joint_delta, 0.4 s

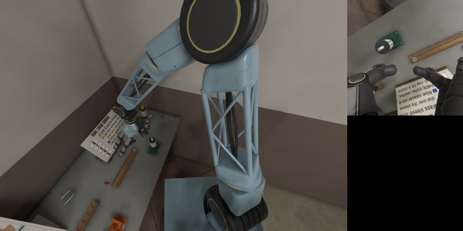R joints -21 24 31 122 -18 40 -65, 415 390 146, -2 -1 -100, -64 77 1, 37, tips 0 -31 158, 30 124 158, 0 29 161, -30 125 157. Torso joints 453. Base. Camera 17 200 820, 65 -3 -76, -4 -100 0

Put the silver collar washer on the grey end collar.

R531582590477363501158501t500500500i500501500m500500500r500499501 B500500500
